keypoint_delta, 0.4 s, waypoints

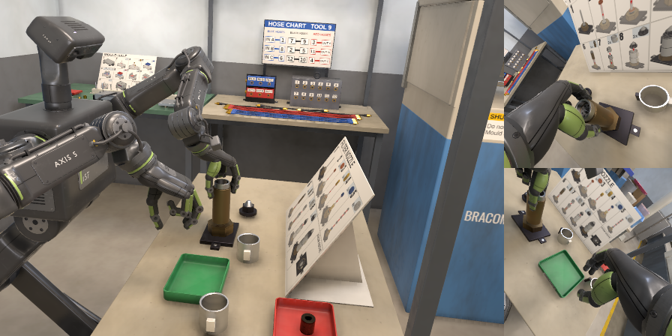R -137 395 728, 0 100 0, 96 0 30, 39, tips 14 19 124, 24 74 125, 6 74 125, -10 40 66, -21 39 60. L -56 438 993, 1 100 0, -76 0 -65, 54, tips 16 -12 125, 23 -81 126, 6 -81 125, -10 -40 66, -21 -39 60. Base. Camera 572, 2 35 94, 100 -6 0

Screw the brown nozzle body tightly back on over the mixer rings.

R500500500496500500505500502t500500500i500500500m500500500r500500500l500500500 L500500499558500470436500530t500500500i500500500m500500500r500500500l500500500 B500500500
